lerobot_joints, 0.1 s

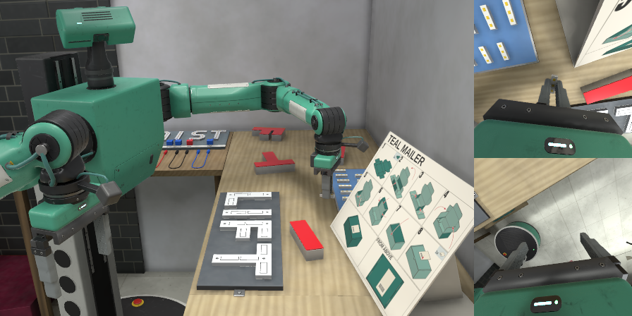R joints -26 87 52 109 96 -115 19, 405 -563 222, 0 0 -100, 0 -100 0, 110. L joints 90 28 -90 82 90 -90 50, 667 127 79, 1 1 -100, -9 -100 -1, 11. Torso joints 525. Base. Camera 862 -1034 606, -35 87 -34, 93 35 -4
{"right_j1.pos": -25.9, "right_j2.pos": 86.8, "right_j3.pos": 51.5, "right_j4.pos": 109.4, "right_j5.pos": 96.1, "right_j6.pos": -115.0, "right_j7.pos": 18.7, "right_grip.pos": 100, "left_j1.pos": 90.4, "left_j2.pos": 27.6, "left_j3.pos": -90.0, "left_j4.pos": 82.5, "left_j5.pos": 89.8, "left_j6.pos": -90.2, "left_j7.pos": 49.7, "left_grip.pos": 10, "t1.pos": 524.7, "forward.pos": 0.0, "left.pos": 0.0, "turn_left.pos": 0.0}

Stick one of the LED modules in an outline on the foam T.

{"right_j1.pos": -25.8, "right_j2.pos": 87.1, "right_j3.pos": 51.7, "right_j4.pos": 109.2, "right_j5.pos": 96.3, "right_j6.pos": -115.3, "right_j7.pos": 18.8, "right_grip.pos": 100, "left_j1.pos": 91.1, "left_j2.pos": 24.3, "left_j3.pos": -90.4, "left_j4.pos": 86.4, "left_j5.pos": 90.4, "left_j6.pos": -90.1, "left_j7.pos": 40.9, "left_grip.pos": 7, "t1.pos": 522.1, "forward.pos": 0.0, "left.pos": 0.0, "turn_left.pos": 0.0}
